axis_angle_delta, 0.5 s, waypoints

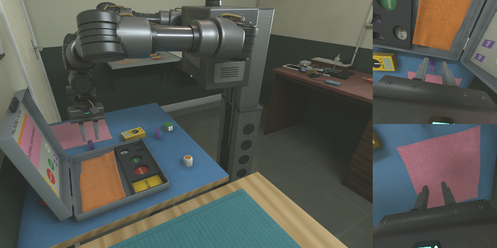R 606 -80 895, 6 10 -99, 98 19 8, 32. L 561 136 893, 7 2 -100, 98 20 7, 32. Base. Camera 399 891 1329, -23 -84 -49, -96 26 0

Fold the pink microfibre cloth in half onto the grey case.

right position: 6.4 -10.6 -1.9; rotation: -0.85 0.53 0.00 6.1
left position: 6.6 -10.6 -1.7; rotation: -0.27 0.96 -0.11 4.3
base: 0.0 0.0 0.0
